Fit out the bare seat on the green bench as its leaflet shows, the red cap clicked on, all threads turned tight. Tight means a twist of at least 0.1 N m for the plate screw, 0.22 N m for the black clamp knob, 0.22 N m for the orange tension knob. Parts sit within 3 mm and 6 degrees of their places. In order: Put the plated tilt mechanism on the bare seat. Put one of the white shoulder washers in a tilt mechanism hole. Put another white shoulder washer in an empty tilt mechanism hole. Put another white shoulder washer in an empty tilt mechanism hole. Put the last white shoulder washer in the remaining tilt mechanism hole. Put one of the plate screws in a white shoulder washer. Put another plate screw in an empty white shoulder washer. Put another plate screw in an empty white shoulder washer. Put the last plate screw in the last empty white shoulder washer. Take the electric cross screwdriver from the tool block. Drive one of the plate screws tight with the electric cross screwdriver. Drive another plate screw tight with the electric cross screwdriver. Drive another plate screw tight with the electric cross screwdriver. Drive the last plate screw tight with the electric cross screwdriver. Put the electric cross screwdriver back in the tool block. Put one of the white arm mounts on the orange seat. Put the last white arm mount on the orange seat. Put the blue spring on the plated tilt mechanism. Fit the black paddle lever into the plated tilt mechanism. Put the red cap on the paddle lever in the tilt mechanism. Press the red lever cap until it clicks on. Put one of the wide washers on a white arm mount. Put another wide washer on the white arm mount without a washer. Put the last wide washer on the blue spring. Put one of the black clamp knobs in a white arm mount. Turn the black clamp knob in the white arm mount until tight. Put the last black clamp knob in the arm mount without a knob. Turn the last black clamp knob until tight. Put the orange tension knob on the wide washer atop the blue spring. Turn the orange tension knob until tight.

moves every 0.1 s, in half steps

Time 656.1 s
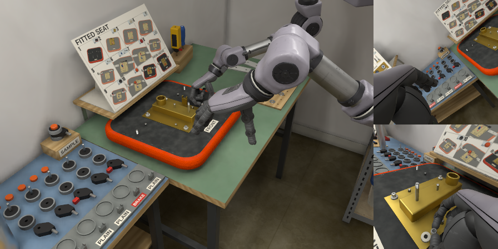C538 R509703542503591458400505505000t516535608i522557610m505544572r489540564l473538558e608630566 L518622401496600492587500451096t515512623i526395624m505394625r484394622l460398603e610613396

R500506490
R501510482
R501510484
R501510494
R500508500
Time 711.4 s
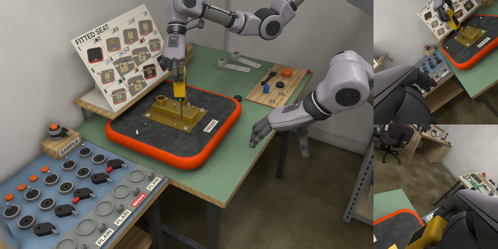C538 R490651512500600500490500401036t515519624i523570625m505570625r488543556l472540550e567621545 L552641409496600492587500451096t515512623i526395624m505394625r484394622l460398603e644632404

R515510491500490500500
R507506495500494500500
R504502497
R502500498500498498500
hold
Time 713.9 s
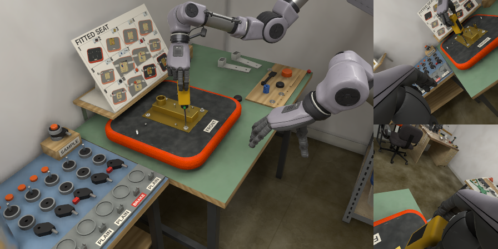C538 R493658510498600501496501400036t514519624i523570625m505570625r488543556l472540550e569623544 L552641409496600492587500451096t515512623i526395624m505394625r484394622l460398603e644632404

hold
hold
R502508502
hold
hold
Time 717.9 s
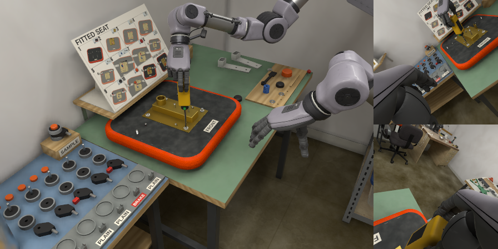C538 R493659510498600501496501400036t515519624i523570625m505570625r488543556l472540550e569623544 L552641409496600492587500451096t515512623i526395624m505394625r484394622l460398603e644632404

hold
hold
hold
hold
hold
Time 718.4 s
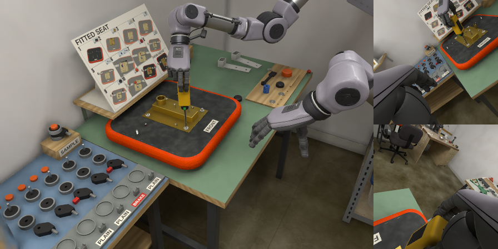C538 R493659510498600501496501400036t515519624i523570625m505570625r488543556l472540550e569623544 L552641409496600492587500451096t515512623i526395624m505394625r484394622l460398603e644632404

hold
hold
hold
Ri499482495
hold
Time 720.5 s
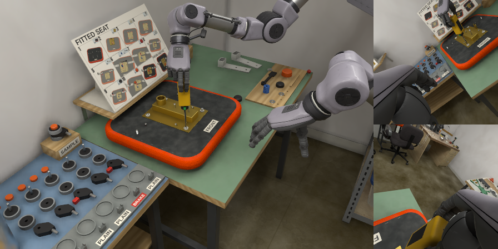C538 R493659510498600501496501400036t514519624i523570625m505571625r488543556l472540550e569623544 L552641409496600492587500451096t515512623i526395624m505394625r484394622l460398603e644632404

R502500500
R502498502500496500500
R500498502500490500500i499481494m499480492
R500498500500488500500
R500496500500488500500
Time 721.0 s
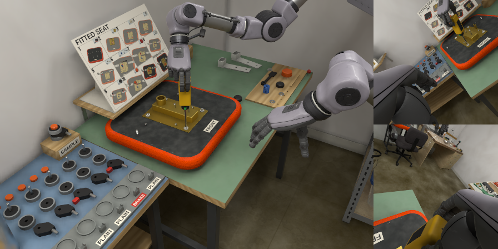C538 R493659510499600501503501400036t518519625i523570625m505570625r488543556l472540550e568622544 L552641409496600492587500451096t515512623i526395624m505394625r484394622l460398603e644632404

R500496500500490500500t504540485i499480494m499481492
R498496500500490500500
R498496500500492500500t501540485i499480494m499482492
R500494500500494500500
R500492500
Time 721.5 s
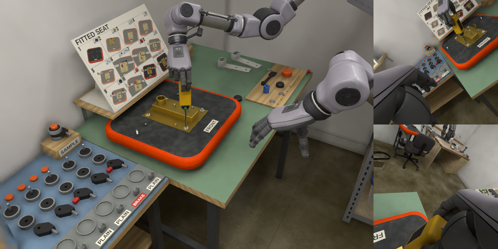C538 R493658510499600501511501401035t518519625i523570625m505569625r488543556l472540550e566620544 L552641409496600492587500451096t515512623i526395624m505394625r484394622l460398603e644632404

R500488500
R498480500
R500466500
R503446504500506500500
R506430511500512500500t501540485i499480494m499482492
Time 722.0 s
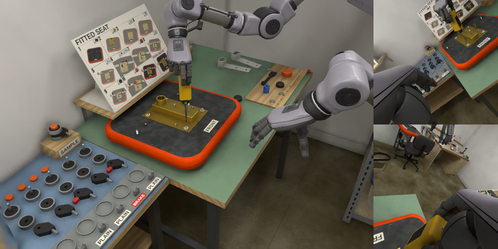C538 R494651511498600501510501401036t518519625i523570625m505570625r488543556l472540550e566619544 L552641409496600492587500451096t515512623i526395624m505394625r484394622l460398603e644632404

R512426524500522500500
R518434535500532498500
R521452539500536498500
R521468539500536498500
R521478537500536498500
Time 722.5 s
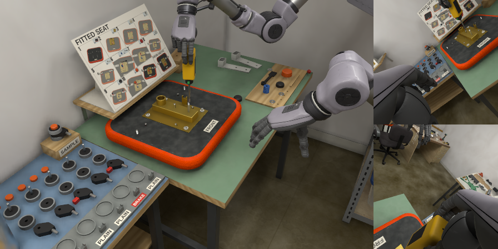C538 R498636519499600501482500402036t515520624i523570625m505571625r488543556l472540550e570625548 L552641409496600493587500451096t515512623i526395624m505394625r484394622l460398603e644632404

R519488537500536498500
R519496539500536500500
R521502539500536500500
R521510537500536500500
R519518537500536498500
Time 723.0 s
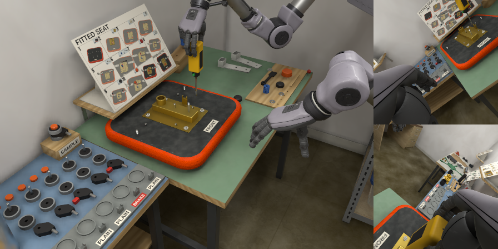C538 R504636529499600500450500413036t515520624i523570625m505571625r488543556l472540550e579634554 L552641409496600493587500451096t515512623i526395624m505394625r484394622l460398603e644632404

R519530537500536498500
R520540535500534500500
R517554529500528500500
R512558522500520500500
R507548515502512500500
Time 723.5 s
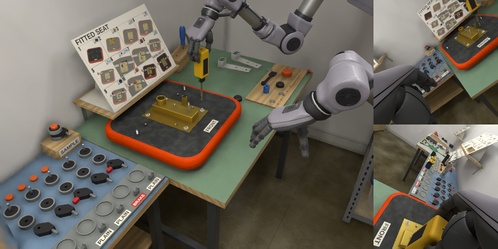C538 R509648538500600500428500431036t515520624i523570625m505571625r488543556l472540550e592642559 L552641409496600492587500451096t515512623i526395624m505394625r484394622l460398603e644632404

R503530506
R500516500500502500500
R500508500
hold
hold
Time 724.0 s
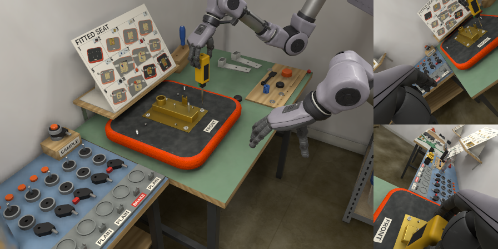C538 R509653539500600500426500432036t515520624i523570625m505571625r488543556l472540550e595644560 L552641409496600492587500451096t515512623i526395624m505394625r484394622l460398603e644632404

hold
hold
hold
R500504498
R499510496
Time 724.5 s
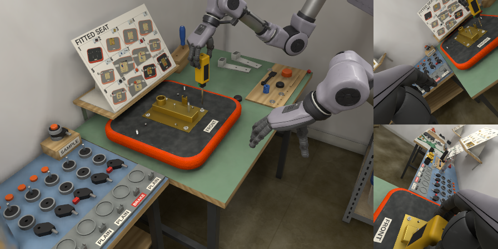C538 R509653539500600500426500432036t515520624i523570625m505571625r488543556l472540550e595644559 L552641409496600492587500451096t515512623i526395624m505394625r484394622l460398603e644632404

R499514496498500498500
R500514498
R500510500
R500506500
R500504498
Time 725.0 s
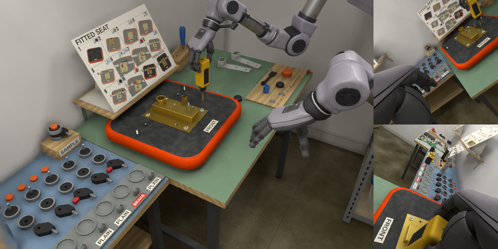C538 R509657538501600499426500432036t515520624i523570625m505571625r488543556l472540550e597644560 L552641409496600492587500451096t515512623i526395624m505394625r484394622l460398603e644632404

R500506500
R500508500
R502512500
R502512500
R504514501
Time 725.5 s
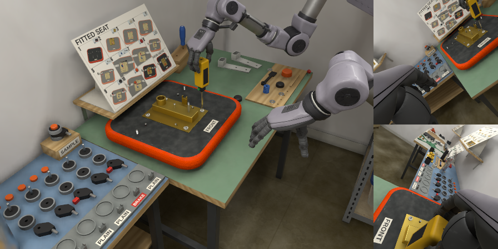C538 R509657538500600499426499432036t514520624i523570625m505571625r488543556l472540550e597644559 L552641409496600492587500451096t515512623i526395624m505394625r484394622l460398603e644632404

R504514501
hold
hold
R504514499
hold
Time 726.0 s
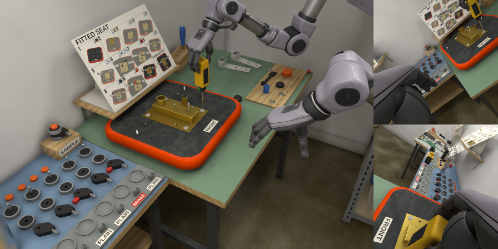C538 R509657538500600499426500432036t514520624i523570625m505571625r488543556l472540550e597644560 L552641409496600492587500451096t515512623i526395624m505394625r484394622l460398603e645632404

hold
hold
R506514501t506539486i499480494
hold
hold
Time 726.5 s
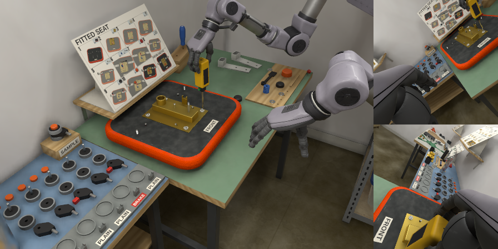C538 R509658538500600499426500432036t514520624i523570625m505571625r488543556l472540550e597644559 L552641409496600492587500451096t515512623i526395624m505394625r484394622l460398603e644632404

R504514499
hold
hold
hold
hold
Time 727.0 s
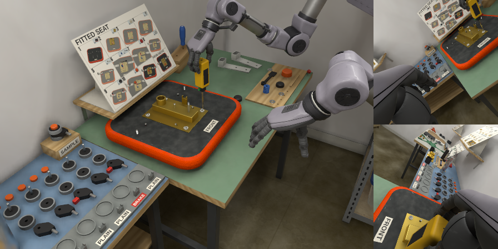C538 R509658538500600499426500432036t515520624i523570625m505571625r488543556l472540550e597644560 L552641409496600492587500451096t515512623i526395624m505394625r484394622l460398603e644632404

hold
hold
R504514501
hold
hold
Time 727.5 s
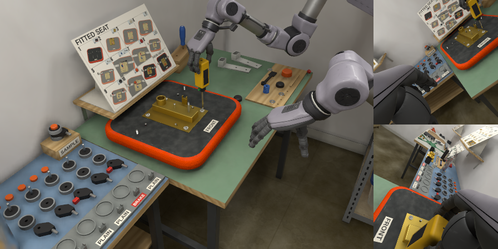C538 R509658538500600499426500432036t515520624i523570625m505571625r488543556l472540550e597644560 L552641409496600492587500451096t515512623i526395624m505394625r484394622l460398603e644632404

hold
hold
hold
hold
R504512499
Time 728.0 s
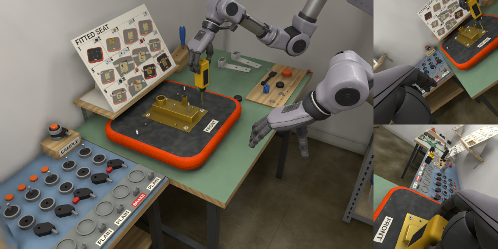C538 R509658538500600499426500432036t515520624i523570625m505571625r488543556l472540550e597644560 L552641409496600492587500451096t515512623i526395624m505394625r484394622l460398603e644632404

hold
hold
hold
R504514499
hold
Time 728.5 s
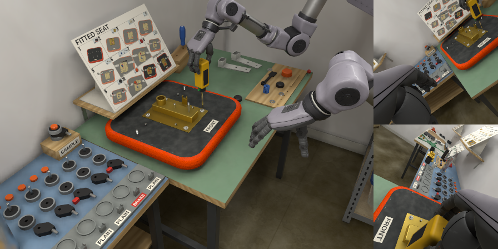C538 R509658538501600499426500432036t515520624i523570625m505571625r488543556l472540550e597644559 L552641409496600492587500451096t515512623i526395624m505394625r484394622l460398603e644632404

hold
hold
hold
hold
hold
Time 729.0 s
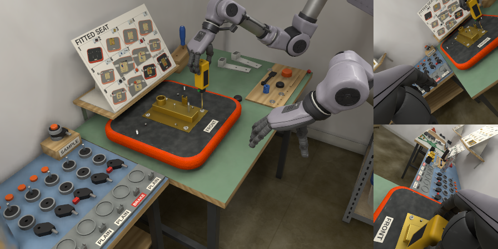C538 R509659538501600499426500432036t514520624i523570625m505571625r488543556l472540550e598644560 L552641409496600492587500451096t515512623i526395624m505394625r484394622l460398603e644632404

R502510502
hold
hold
Rt509539486i499480494m499479493
hold
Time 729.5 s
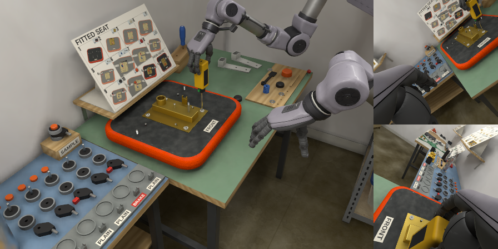C538 R509659538500600499427500432036t509520624i522569625m505572625r488543556l472540550e597644560 L552641409496600492587500451096t515512623i526395624m505394625r484394622l460398603e644632404

Rt514540486i499482494m499478492
hold
Rt517540485i499483494m499478491
hold
Rt519541485i499483495m499478492
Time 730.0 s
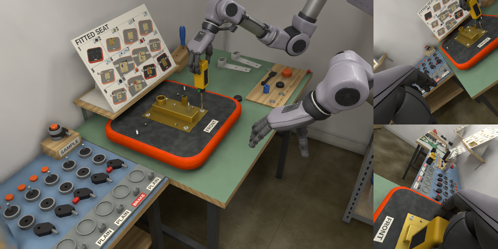C538 R509659538500600499428499431036t510519624i522568625m505572625r488543556l472540550e597644560 L552641409496600492587500451096t515512623i526395624m505394625r484394622l460398603e644632404

hold
hold
Rt511541485i499481494m499480493
hold
Rt506541485i499481494m499482493
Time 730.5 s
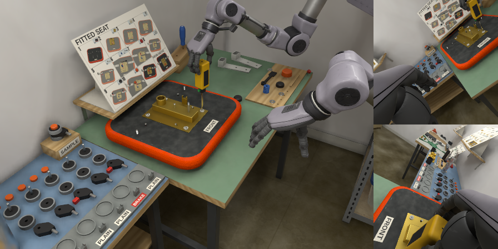C538 R509659538500600499427500431036t518519624i522569625m505570625r488543556l472540550e597644560 L552641409496600492587500451096t515512623i526395624m505394625r484394622l460398603e644632404

hold
hold
hold
hold
R504506499
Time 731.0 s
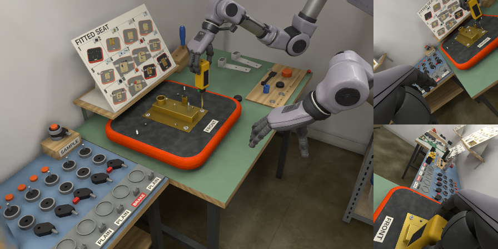C538 R509659538500600499427500432036t517519624i522569625m505570625r488543556l472540550e597644560 L552641409496600492587500451096t515512623i526395624m505394625r484394622l460398603e644632404

R504502499
hold
R502500500
R500498502500496500500t505541485i499481494m499482493
R500498500500490500500
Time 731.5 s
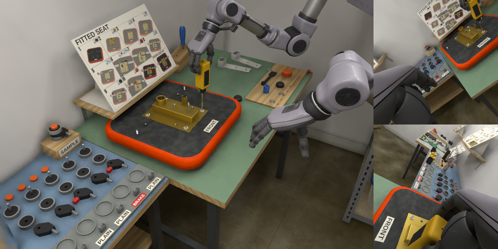C538 R509659538501600499428500431036t517519624i523570625m505570625r488543556l472540550e597644560 L552641409496600492587500451096t515512623i526395624m505394625r484394622l460398603e644632404

R500498500500488500500
R500496500500488500500
R500496500500488500500t503541485i499480494m499482493
R500496500500490498500
R500496500500492498500
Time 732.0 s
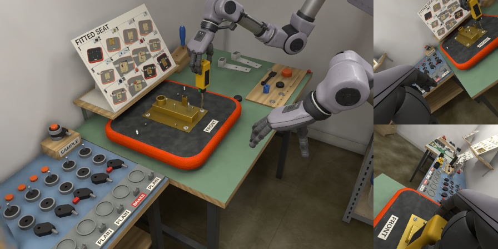C538 R510659538501600499436500423036t518519625i523570625m505570625r488543556l472540550e595644563 L552641409496600492587500451096t515512623i526395624m505394625r484394622l460398603e644632404

R498496502500492500500
R500494500t502540485i499480494m499482493
R500490500
R500480502
R500472510500504500500
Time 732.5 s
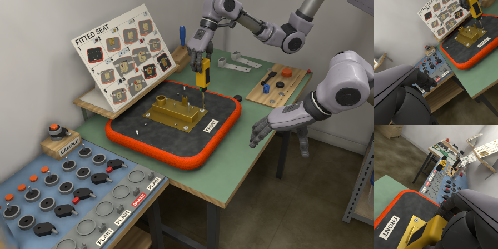C538 R510656538501600499439500421036t516519624i523570625m505570625r488543556l472540550e594643564 L552641409496600492587500451096t515512623i526395624m505394625r484394622l460398603e644632404

R498470537500512500500
R497476567500520500500
R498484592500528500500
R496488604500532500500i499481494m499481493
R492490607500532500500
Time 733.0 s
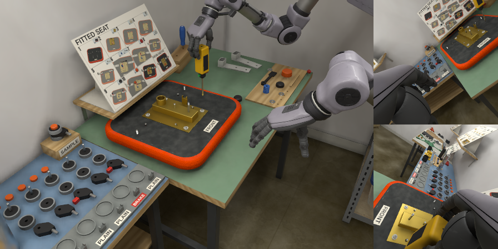C538 R509651557501600499424500435036t516519624i523570625m505570625r488543556l472540550e595642585 L552641409496600493587500451096t515512623i526395624m505394625r484394622l460398603e645632404

R488490608500532500500
R484492608500534500500
R484496608500534500500
R482498609500534500500t503540486i499481494
R480498607500532502500
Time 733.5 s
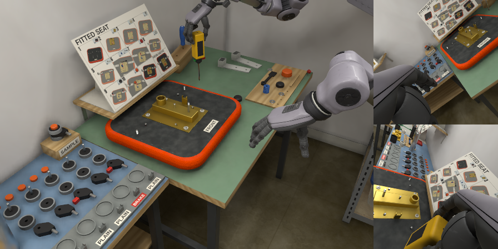C538 R506650586501600499408500461036t516519624i523570625m505570626r488543556l472540550e601629616 L552641409496600493587500451096t515512623i526395624m505394625r484394622l460398603e645632404

R475496604502532502500
R473496604502532500500
R471498604500532500500
R469500605500532502500
R467500603502532502500
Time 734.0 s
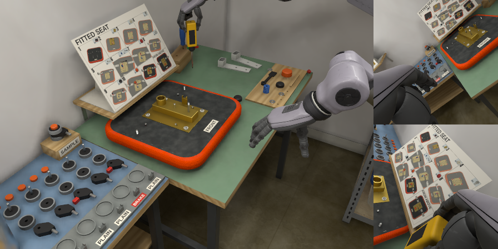C538 R499650614500600499401500490036t515520624i523570625m505571626r488543556l472540550e602616630 L552641409496600493587500451096t515512623i526395624m505394625r484394622l460398603e645632404

R463500604502534502500
R461500602502534500500
R459504603502532500500
R458504597502530502500
R456506597502530502500
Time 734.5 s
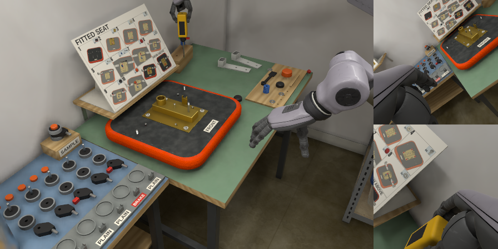C538 R489651641500600499402500520036t515520624i523570625m505571626r488543556l472540550e593614628 L552641409496600492587500451096t515512623i526395624m505394625r484394622l460398603e644632404

R460506586502526500500
R465508569502522500500
R474508547504516499500
R482508527504510499500
R490506514
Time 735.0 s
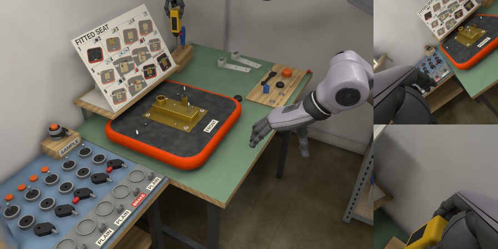C538 R481653658500600499407500537036t515520624i523570625m505571626r488543556l472540550e579611619 L552641409496600492587500451096t515512623i526395624m505394625r484394622l460398603e644632404

R495504505
hold
hold
hold
hold
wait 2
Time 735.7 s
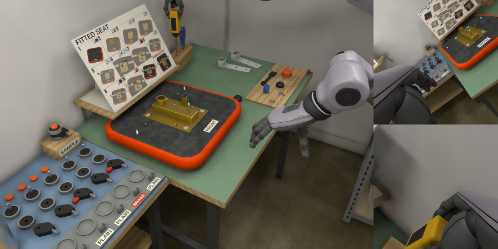C538 R481654659500600500407500537036t515520624i523570625m505571626r488543556l472540550e578611618 L552641409496600492587500451096t515512623i526395624m505394625r484394622l460398603e644632404

R498510498504502501500
R497522496506502501500
R499526496506500499500
R500520498
R498520500i500481494m499480492
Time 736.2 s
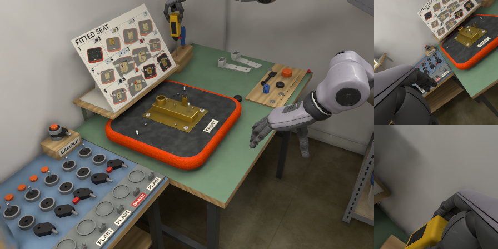C538 R480659658500600504407499538036t515520624i523570625m505571626r488543556l472540550e578613616 L552641409496600492587500451096t515512623i526395624m505394625r484394622l460398603e644632404

R498526500
R500536500
R500546500
R498548500
R498542500
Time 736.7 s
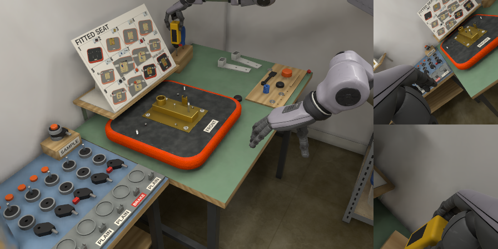C538 R480670659500600504407499538036t515520624i523570625m505571626r488543556l472540550e575614612 L552641409496600492587500451096t515512623i526395624m505394625r484394622l460398603e644632404

R498528498
R500518500
hold
hold
hold
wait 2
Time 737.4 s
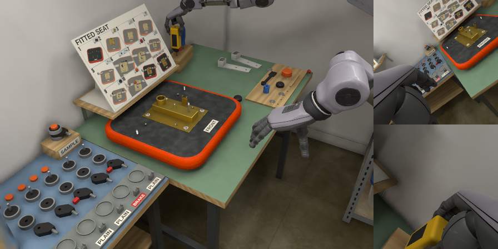C538 R480675658500600504407499538036t515520624i523570625m505571626r488543556l472540550e574614610 L552641409496600492587500451096t515512623i526395624m505394625r484394622l460398603e644632404

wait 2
R498500500t503535489i500484495m500483493
Rt501515497i500493498m499492497
R500500500t500499500i500501500m500500501
Rm500501500
Ri500501500
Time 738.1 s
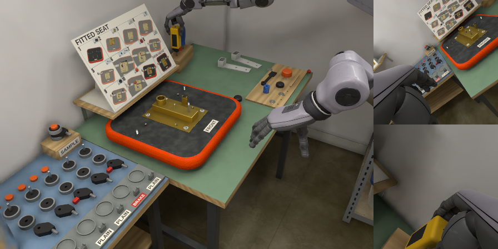C538 R480675658500600504407499538040t514517625i523572625m505573626r488543556l472540550e574614610 L552641409496600492587500451096t515512623i526395624m505394625r484394622l460398603e644632404

Rt500501500i500501500m500501500
Rt500499500i500502500m500502500
Rt500495499i501506500m500506499r500499502l500499502
Rt501493499i501508500m500509499r500499505l500499504
Rt501493500i501510500m500509499r500497506l500499505
Rt500494500i501509500m500508500r500498506l500499505
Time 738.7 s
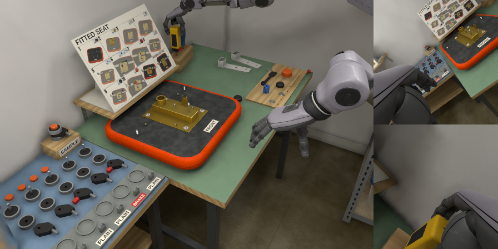C538 R480675658500600504407499538058t515510624i524582625m505583625r489540561l473539555e574614610 L552641409496600492587500451096t515512623i526395624m505394625r484394622l460398603e644632404

Rt500497500i500505500m500504500r500499505l500499504
Rt500499500r500500504l500499504
hold
hold
R500482500
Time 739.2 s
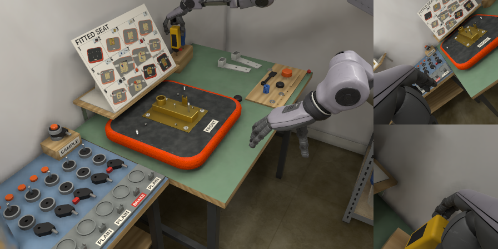C538 R480674658500600504407499538063t515508624i524585625m505585625r489540566l473538559e574614610 L552641409496600492587500451096t515512623i526395624m505394625r484394622l460398603e644632404

R500456500
R507430505
R517414507500502500500
R549436516498506500500
R583474524498512500500
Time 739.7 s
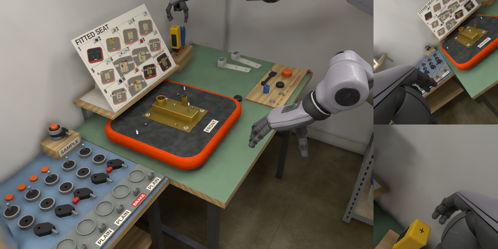C538 R487658661500600504409498541063t515508624i524585625m505585625r489540566l473538559e585614621 L552641409496600493587500451096t515512623i526395624m505394625r484394622l460398603e645632404

R600514525498512498500
R604534525496512499500
R598546526496512501500
R596552526496512501500
R594556524496512501500
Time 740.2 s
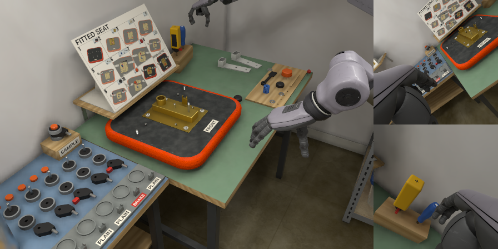C538 R514668667500600503414498551063t515508624i524585625m505585625r489540566l473538559e613602642 L552641409496600493587500451096t515512623i526395624m505394625r484394622l460398603e645632404

R592558525498512500500
R589560523498512498500
R587560521496512499500
R587564521496512501500
R587566521498510500500
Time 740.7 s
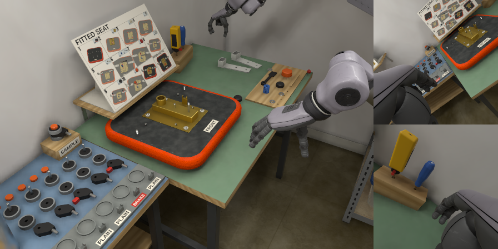C538 R537685673500600501420499560063t515508624i524585625m505585625r489540566l473538559e623589648 L552641409496600493587500451096t515512623i526395624m505394625r484394622l460398603e645632404

R587568521498510500500
R583568522498512500500
R572564520498510500500
R562558516498508500500
R545544513500506500500
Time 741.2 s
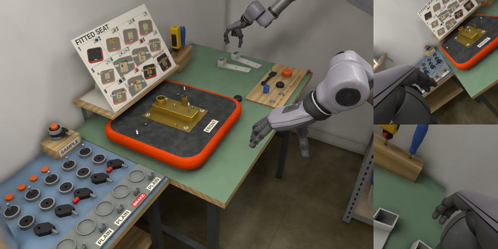C538 R557701678500600499426500567063t515508624i524585625m505585625r489540566l473538559e636602644 L552641409496600492587500451096t515512623i526395624m505394625r484394622l460398603e644632404

R528532507
R511518504500502500500
R506510501
hold
hold
